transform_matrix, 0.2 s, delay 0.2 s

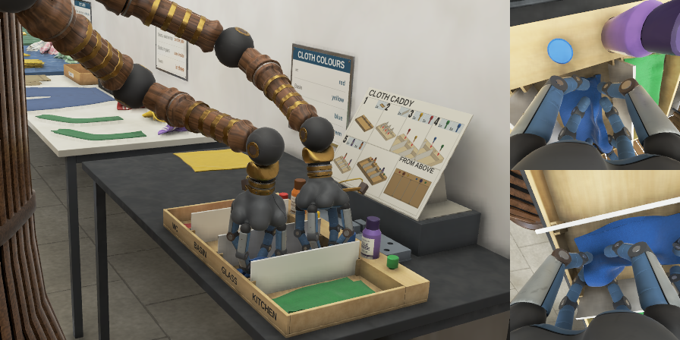R 568 -128 871, -5 11 -99, 89 -45 -10, 24, tips 0 -19 179, 37 0 179, 0 25 179, -25 0 179. L 736 -62 872, 12 -25 -96, 88 -43 22, 27, tips 0 20 179, 28 0 179, 0 -27 179, -27 0 179. Base. Camera 572 -1570 1521, -1 96 -29, 100 2 3
right matrix: 0.460 0.887 -0.052 0.568 0.885 -0.453 0.106 -0.128 0.071 -0.095 -0.993 0.871; gripper: 0.024; thumb: 0.000 -0.019 0.179; index: 0.037 0.000 0.179; middle: 0.000 0.025 0.179; ring: -0.025 0.000 0.179
left matrix: 0.470 0.875 0.115 0.736 0.867 -0.432 -0.249 -0.062 -0.168 0.217 -0.962 0.872; gripper: 0.027; thumb: 0.000 0.020 0.179; index: 0.028 0.000 0.179; middle: 0.000 -0.027 0.179; ring: -0.027 0.000 0.179
base: 0.000 0.000 0.000

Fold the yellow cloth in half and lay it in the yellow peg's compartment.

right matrix: 0.459 0.887 -0.046 0.568 0.886 -0.454 0.090 -0.128 0.059 -0.082 -0.995 0.881; gripper: 0.025; index: 0.038 0.000 0.179; middle: 0.000 0.024 0.179; ring: -0.024 0.000 0.179
left matrix: 0.469 0.877 0.109 0.737 0.867 -0.433 -0.245 -0.063 -0.168 0.210 -0.963 0.881; gripper: 0.028; middle: 0.000 -0.028 0.179
